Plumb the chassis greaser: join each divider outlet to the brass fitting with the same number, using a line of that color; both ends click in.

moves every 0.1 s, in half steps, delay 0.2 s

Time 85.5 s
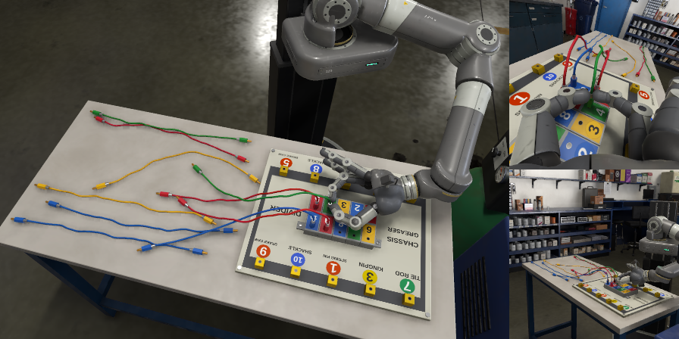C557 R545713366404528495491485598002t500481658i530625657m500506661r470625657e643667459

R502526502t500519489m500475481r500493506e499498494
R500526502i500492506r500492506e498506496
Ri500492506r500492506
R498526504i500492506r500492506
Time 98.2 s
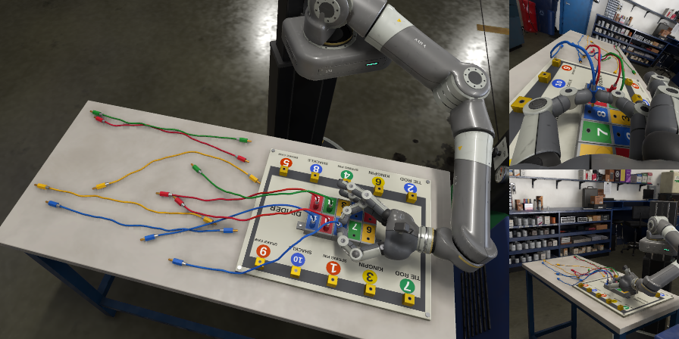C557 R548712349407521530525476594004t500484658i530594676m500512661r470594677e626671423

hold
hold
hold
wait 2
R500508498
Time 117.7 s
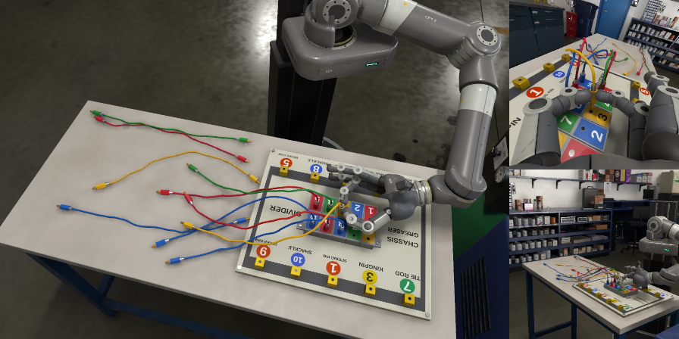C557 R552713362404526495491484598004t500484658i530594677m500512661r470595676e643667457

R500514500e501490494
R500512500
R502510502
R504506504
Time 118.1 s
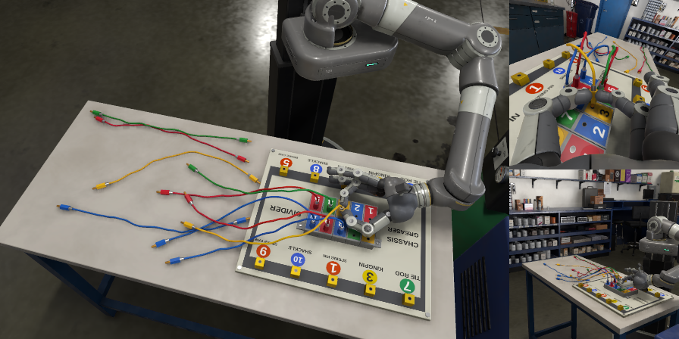C557 R552716362404526495491484598004t500484658i530594677m500512661r470595676e643667456

R506504503
R509506505
R511506507
R511506509
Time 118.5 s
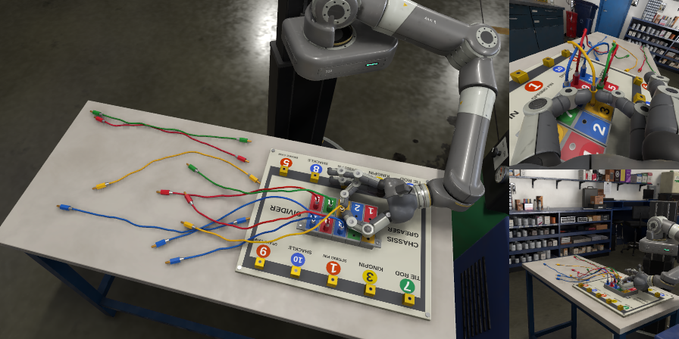C557 R553717363403526495491484598004t500484659i530594677m500511661r470595676e642667457

R511508507
Rt500518488
R506506503
hold
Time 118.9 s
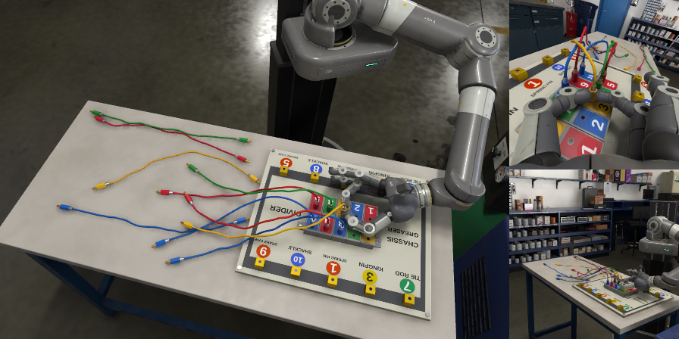C557 R554717363403525495491485598004t500483660i530594677m500511661r470595676e643668458

hold
hold
hold
hold
Rt500518486m500475482
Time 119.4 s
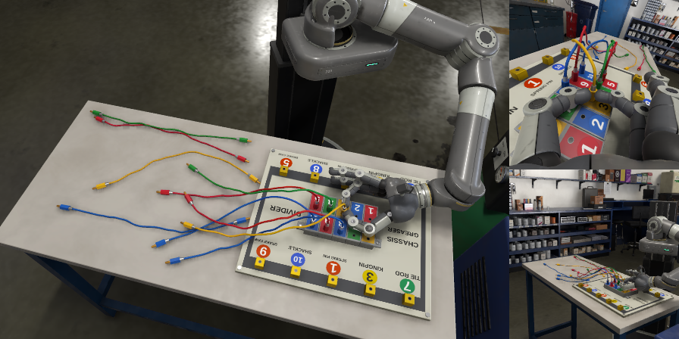C557 R554718363403525495491485598004t500483660i530594677m500511661r470595676e643668458

R504502504t500510494m500486492
R502502502t500500501m500499500
Rt500498500m500501500
R502500502t500497500m500503500
Rt500496499m500504499
Rt500495499i500509496m500507500r500509496
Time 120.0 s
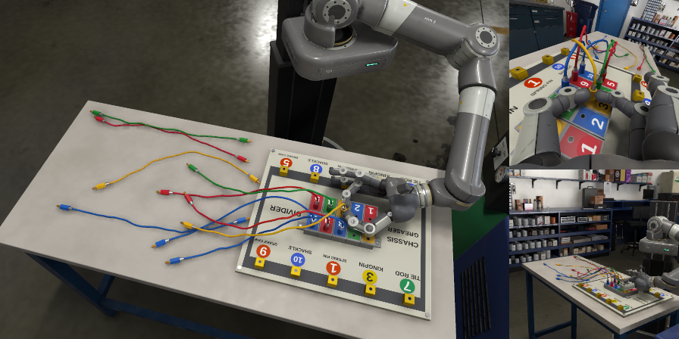C557 R555718364403526495491485598006t500481661i530594677m500511661r470595676e643668458

R498496500t500498498i500517491m500505499r500517491
R498492500t500501499i500519489m500503500r500519489
R496488500t500502499i500516490r500515490
R496484500t500502499i500513490r500512491e500502504
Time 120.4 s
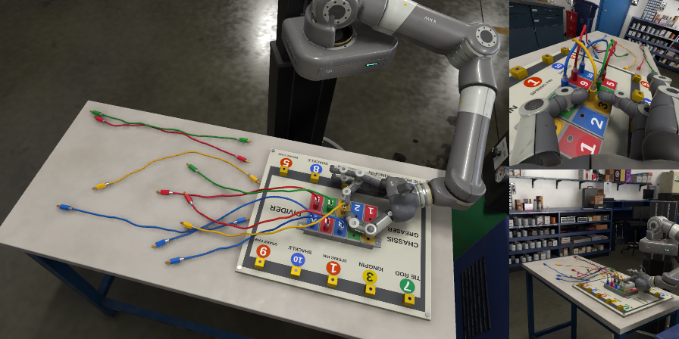C557 R554717364404526495491484598016t500478659i530609669m500517660r470609669e643667458

R496482498t500507499i500511491m500495500r500511491e498508502
R496486498t500506500
R496492500t500500499m500495500
Rm500495500r500502498
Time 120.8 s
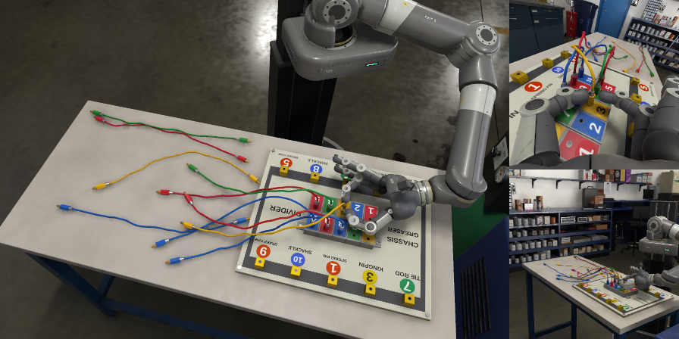C557 R553714363404526495491484598011t500482658i530622660m500516660r470621660e643667459

Ri500501499m500495500
R500502500t500498500m500495500
R500506500t500505499i500499501m500494497r500499501
R502510502t500511495i500494505m500487491r500493506e501490494
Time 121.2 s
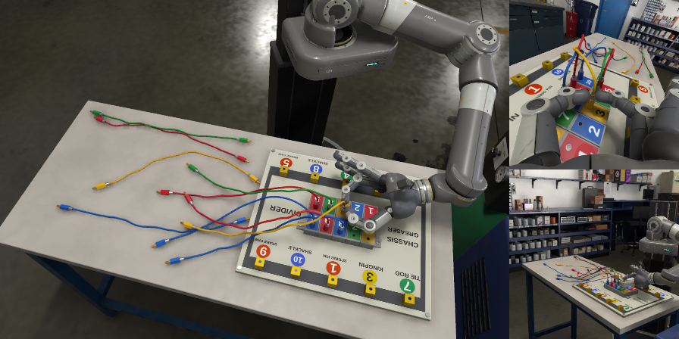C557 R553713364404526495491484598006t500481658i530624657m500510660r470624657e643667459

R504514502t500515493i500493506m500483487
R504520502i500492506m500484489r500492506
R504524504t500514493i500492506m500483489r500492506
R502524502t500514492i500492506m500481488r500492506
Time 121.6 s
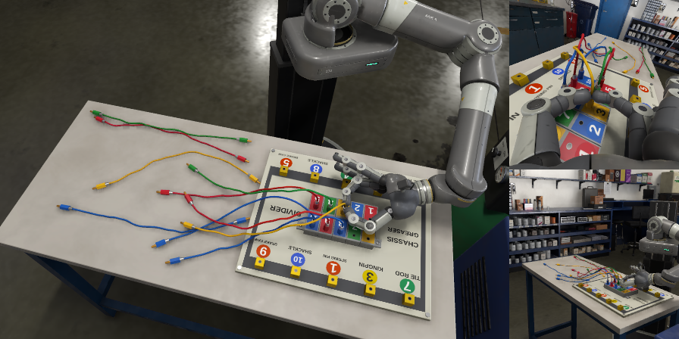C557 R554714364403526495491485598001t500483658i530618663m500507659r470618663e643666458

R502528502t500515492i500492505r500492505
R500528504t500515491i500492505m500479487r500492505
Ri500492505m500478486r500492505
R498528500t500516490i500492505r500492505e499496488
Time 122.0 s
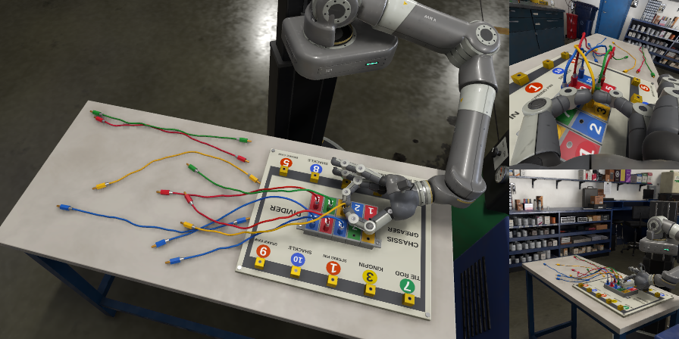C557 R554715363403525494491486599001t500484658i530609669m500508659r470609669e643667458

Ri500493504m500477485r500493504e501488488
hold
Rt500516490i500497501m500475484r500497501
Ri500497501m500475483r500497501
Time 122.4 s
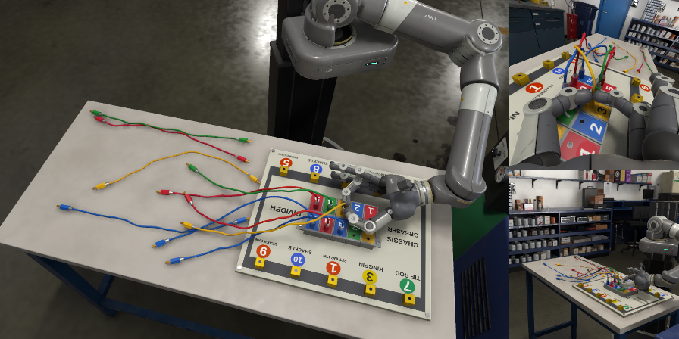C557 R554715363403525494490486599001t500484658i530601674m500509659r470600674e643665457

Ri500496501r500497501
R500526500t500515491i500501500m500478486r500501500
R500524500t500506495i500513493m500491493r500513493e496516500
R500520500t500496499i500522487m500507499r500520488e496518504
R502516502t500491500i500520487m500513501r500519488e498510500
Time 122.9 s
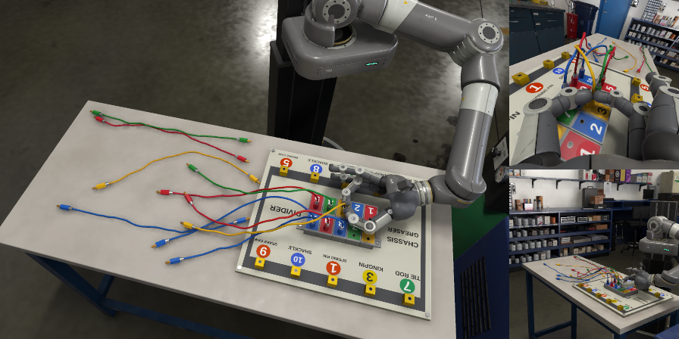C557 R554715363403525494491486599001t500485658i530600674m500509659r470600674e643666458

R512506503t500490501i500515488m500514502r500516489e498508504
R524494504t500489503i500509492r500510491e501504512
R526476501t500491502i500506495m500503501e502504516
R518452502t500498500r500504496e504496516
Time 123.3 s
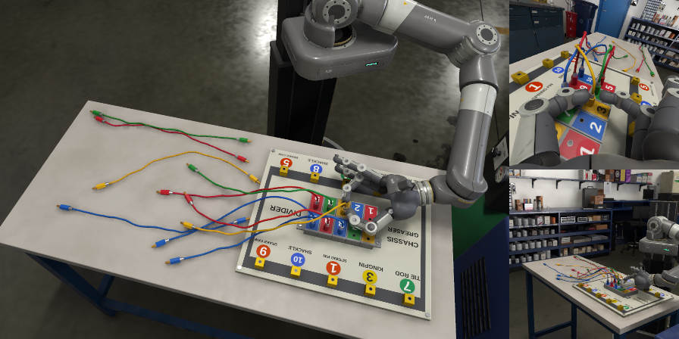C557 R557714364404526495491484598023t500476658i530622658m500522660r470621660e643667459

R500436502t500501500r500503497e505486512
R478426500r500503497e506474503
R450426499t500502500e505470493
R423436498r500503497
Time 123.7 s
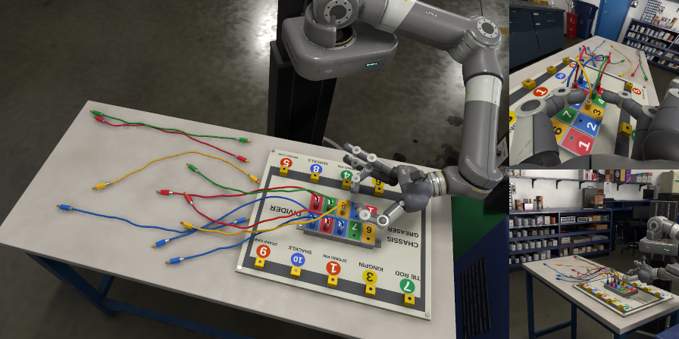C557 R555699364404526495490484598023t500475658i530625657m500522660r470619662e644664462

R403452496500502498500r500506495
R387468495499504492500
R377476494500508484500r500504497
R373480493499512474500r500503497
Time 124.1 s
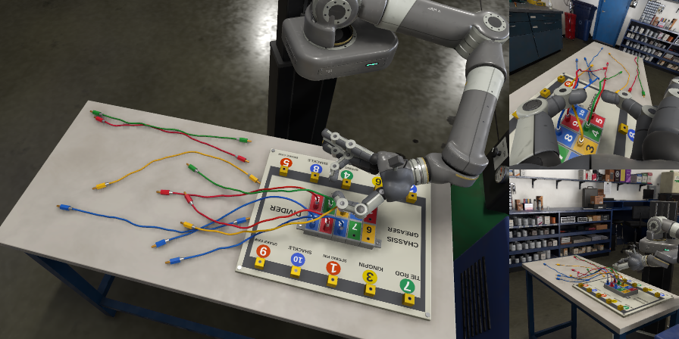C557 R536690363404529497492484598022t500476658i530625657m500522660r470622660e644657454

R371484493498514462500e453396376
R375488495495516454500e433402370
R381490494495518452500e415408372
R391496493495516454500e398396384
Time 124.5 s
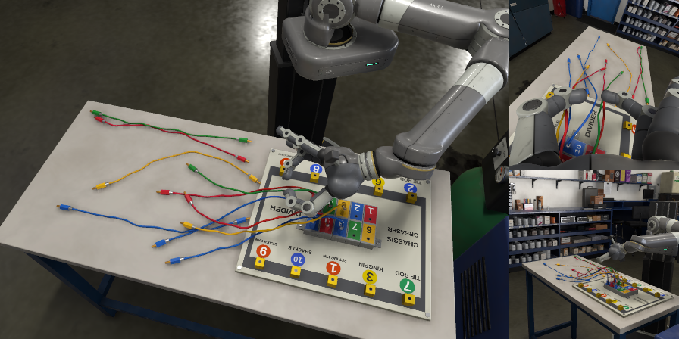C557 R505686362419558508501487599022t500476658i530625657m500522660r470624657e634637428

R397498492494514456500e383386399
R403500496494514458500e373392416
R411498497492512463500
R413500497492510465500
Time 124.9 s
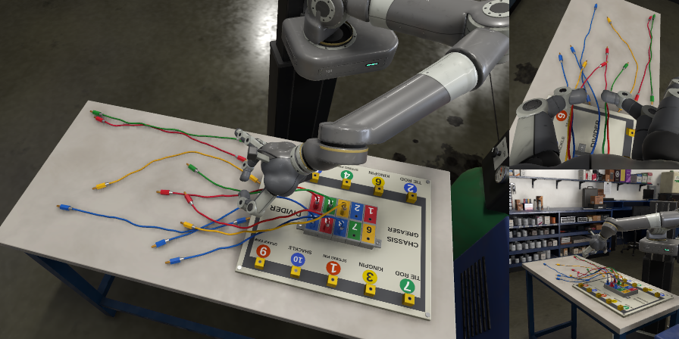C557 R485687361440579514508489599022t500476658i530625657m500522660r470625657e608615405

R415500496492510465500
R419502498491510467500
R421504498491510469500
R423508498491510469500
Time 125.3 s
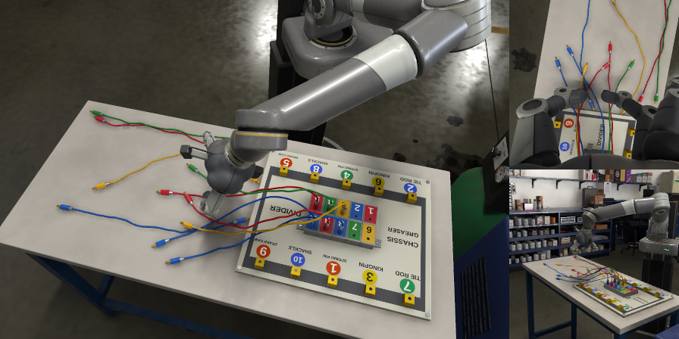C557 R465687360467593513514491599022t500476658i530625657m500522660r470625657e578601394

R421518498491512469500
R419530498491512469500e365528479
R419544498489510471500e372548483
R425564497490508477500e377550492
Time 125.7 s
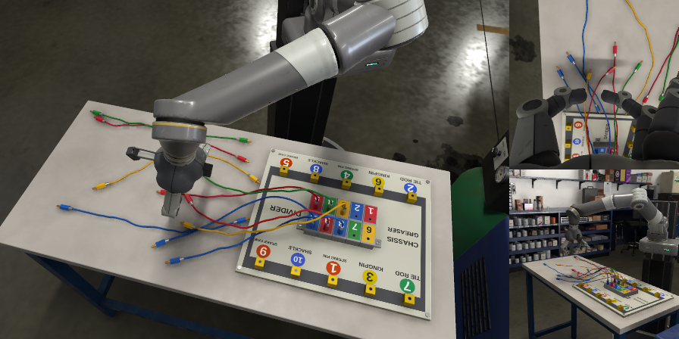C557 R450691360488599510521493598022t500476658i530625657m500522660r470625657e547601390

R430578499492506485500
R446586499495504492500
R462586500498504498500
R478576498
